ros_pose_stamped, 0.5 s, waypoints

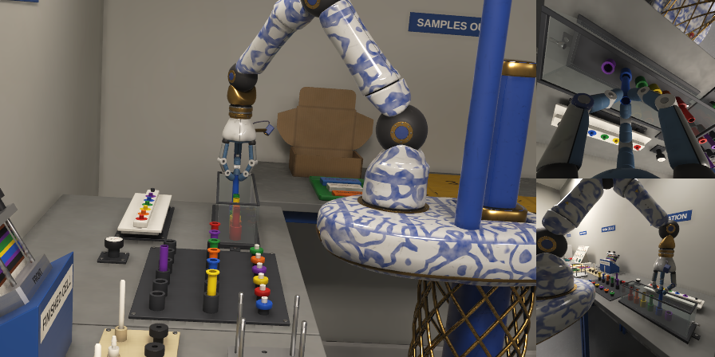R 407 -261 122, -1 0 -100, 0 100 0, 10, tips 0 -13 145, 11 6 146, -13 7 146. Base. Camera 450 1570 512, -7 -98 -21, -100 5 7
pose: {position: {x: 0.4065, y: -0.2613, z: 0.1218}, orientation: {x: 0.002, y: -1.000, z: -0.002, w: 0.003}}
gripper: {position: 0.0104}
thumb: {thumb_x: 0.0000, thumb_y: -0.0126, thumb_z: 0.1454}
index: {index_x: 0.0107, index_y: 0.0058, index_z: 0.1456}
middle: {middle_x: -0.0128, middle_y: 0.0074, middle_z: 0.1456}
base: {forward: 0.0000, left: 0.0000, turn_left: 0.000}

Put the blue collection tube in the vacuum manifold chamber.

pose: {position: {x: 0.4063, y: -0.2604, z: 0.1171}, orientation: {x: 0.002, y: -1.000, z: -0.001, w: 0.003}}
gripper: {position: 0.0000}
thumb: {thumb_x: 0.0000, thumb_y: -0.0054, thumb_z: 0.1415}
index: {index_x: 0.0016, index_y: -0.0001, index_z: 0.1406}
middle: {middle_x: -0.0038, middle_y: 0.0024, middle_z: 0.1406}
base: {forward: -0.0001, left: 0.0001, turn_left: 0.000}
